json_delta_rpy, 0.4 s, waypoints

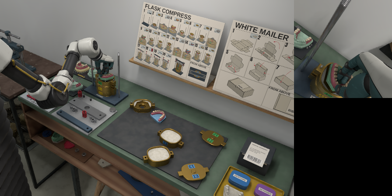R 524 -454 140, 0 0 -100, 85 -53 0, 8, tips 15 31 125, 23 55 125, 7 54 126, -10 44 56, -22 42 51. Base. Camera -744 -699 934, 80 1 -59, 4 -100 5

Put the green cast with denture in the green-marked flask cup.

{"arm": {"position": {"x": -0.5, "y": 0.3, "z": -9.8}, "rotation": {"roll": 0.0, "pitch": -0.1, "yaw": 0.4}, "grip": 0.00, "thumb": {"thumb_x": 1.1, "thumb_y": 18.7, "thumb_z": -5.9}, "index": {"index_x": -0.9, "index_y": -8.3, "index_z": -3.1}, "middle": {"middle_x": -1.1, "middle_y": -10.8, "middle_z": -5.8}, "ring": {"ring_x": -0.2, "ring_y": -0.7, "ring_z": 0.6}, "little": {"little_x": 0.3, "little_y": 0.0, "little_z": 0.0}}}
